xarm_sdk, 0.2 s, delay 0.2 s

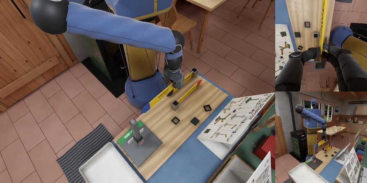R 643 -10 1088, -13 12 -99, -91 -41 7, 0, tips 0 -12 176, 15 9 178, -15 8 177. Base. Camera 1137 -293 1922, -52 8 -85, 30 95 -10
arm.set_servo_cartesian([642.9, -9.7, 1087.7, 176.0, 9.1, -66.2])
arm.set_gripper_position(0)
arm.move_thumb(0.0, -11.5, 175.7)
arm.move_index(15.2, 8.6, 177.9)
arm.move_middle(-15.2, 8.5, 177.2)
base.move(0.0, 0.0, 0.0)

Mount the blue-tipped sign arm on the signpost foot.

arm.set_servo_cartesian([663.1, -93.7, 1139.6, 175.4, 8.9, -66.2])
arm.set_gripper_position(3)
arm.move_thumb(0.0, 14.1, 160.9)
arm.move_index(15.2, -13.4, 167.0)
arm.move_middle(-15.2, -10.3, 167.7)
